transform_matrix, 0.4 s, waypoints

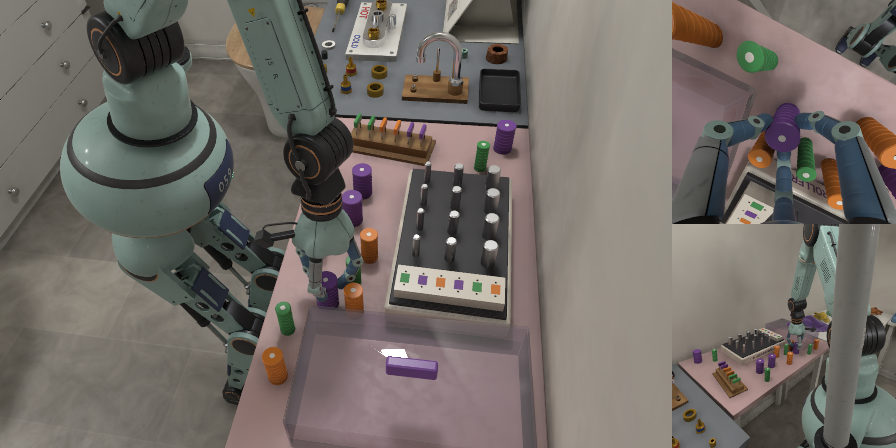R 333 -268 56, 0 -17 -99, 9 98 -17, 30, tips 0 -23 146, 20 11 146, -20 11 146. Base. Camera 499 -810 814, -17 65 -74, 98 18 -7
matrix: -0.996 0.086 -0.005 0.333 0.085 0.982 -0.171 -0.268 -0.010 -0.171 -0.985 0.056; gripper: 0.030; thumb: 0.000 -0.023 0.146; index: 0.020 0.011 0.146; middle: -0.020 0.011 0.146
base: 0.000 0.000 0.000

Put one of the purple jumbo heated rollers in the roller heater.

matrix: -0.996 0.085 -0.004 0.357 0.085 0.981 -0.172 -0.261 -0.011 -0.172 -0.985 0.135; gripper: 0.016; thumb: 0.000 -0.014 0.142; index: 0.008 0.005 0.141; middle: -0.007 0.004 0.140
